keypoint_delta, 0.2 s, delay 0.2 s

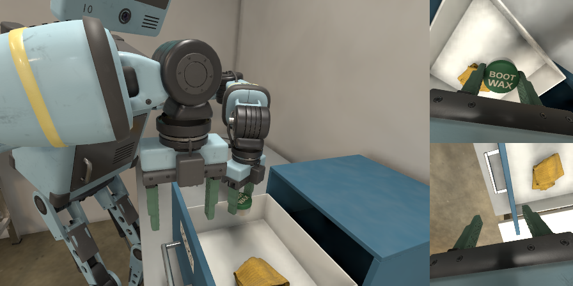R -35 229 275, 0 100 0, 94 0 34, 73. L 81 337 460, -1 100 1, 65 0 76, 54. Base. Camera 500, 2 37 93, 100 -5 0

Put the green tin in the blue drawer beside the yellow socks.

R499500500500499501500500501 L500520501493500492507500507 B500500500
